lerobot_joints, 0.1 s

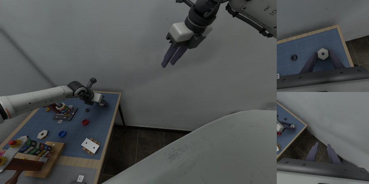R joints 116 73 -86 121 -85 96 49, 428 -320 1135, 37 0 -93, 0 -100 0, 39. L joints 86 16 -114 72 -96 44 25, 598 39 817, 30 -22 -93, -60 -80 0, 56. Torso joints 392. Base. Head -25 48. Camera 141 -33 1359, 61 -28 -74, -42 -91 0
{"right_j1.pos": 115.6, "right_j2.pos": 72.7, "right_j3.pos": -85.7, "right_j4.pos": 121.5, "right_j5.pos": -85.0, "right_j6.pos": 96.3, "right_j7.pos": 48.9, "right_grip.pos": 30, "left_j1.pos": 85.6, "left_j2.pos": 16.0, "left_j3.pos": -114.2, "left_j4.pos": 71.7, "left_j5.pos": -96.0, "left_j6.pos": 44.2, "left_j7.pos": 24.6, "left_grip.pos": 44, "t1.pos": 391.5, "forward.pos": 0.0, "left.pos": 0.0, "turn_left.pos": 0.0, "pan.pos": -25.1, "tilt.pos": 48.0}

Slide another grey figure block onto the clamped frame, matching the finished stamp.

{"right_j1.pos": 115.6, "right_j2.pos": 72.7, "right_j3.pos": -85.7, "right_j4.pos": 121.5, "right_j5.pos": -85.0, "right_j6.pos": 96.3, "right_j7.pos": 48.9, "right_grip.pos": 30, "left_j1.pos": 85.7, "left_j2.pos": 16.1, "left_j3.pos": -114.1, "left_j4.pos": 71.8, "left_j5.pos": -96.0, "left_j6.pos": 44.3, "left_j7.pos": 24.6, "left_grip.pos": 13, "t1.pos": 391.5, "forward.pos": 0.0, "left.pos": 0.0, "turn_left.pos": 0.0, "pan.pos": -25.0, "tilt.pos": 48.0}
